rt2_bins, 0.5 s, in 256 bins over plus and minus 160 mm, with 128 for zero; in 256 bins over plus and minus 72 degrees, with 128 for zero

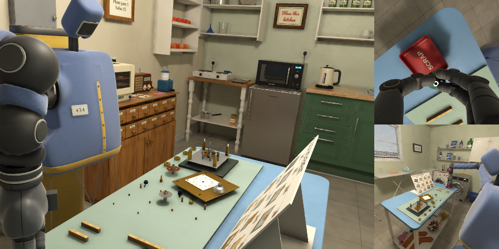R 700 -564 66, -2 2 -100, -86 51 2, 1, tips 0 -14 159, 15 7 159, -15 12 161. Base. Camera 1141 -782 472, -53 81 -26, 82 57 8

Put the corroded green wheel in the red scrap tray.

0 132 100 126 128 128 128 255 128 128 128 128 128 128 128 128 128 128 128 128
